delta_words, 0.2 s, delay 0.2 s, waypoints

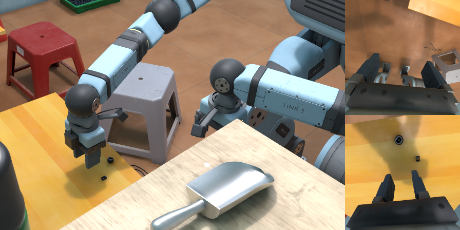R -169 799 841, 0 100 0, 69 0 -72, 40. L 144 683 787, 0 100 0, -69 0 72, 94. Camera 861, 4 62 79, 100 -6 0

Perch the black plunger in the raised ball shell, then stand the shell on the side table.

R down 1 tipaway 0 L down 1 tipaway 0
